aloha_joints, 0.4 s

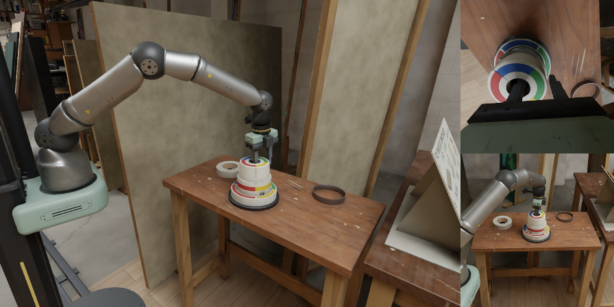R joints 40 50 23 71 -19 59 77, 627 -295 131, 8 0 -100, 100 -5 8, 49. Torso joints 519. Base. Camera 27 -936 502, 54 76 -36, 81 -58 0
[0.706, 0.877, 0.409, 1.236, -0.324, 1.023, 1.337, 0.45, 0.519, 0.000, 0.000, 0.000]

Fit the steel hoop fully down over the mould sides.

[0.708, 0.883, 0.411, 1.138, -0.271, 1.117, 1.369, 0.41, 0.519, 0.000, 0.000, 0.000]
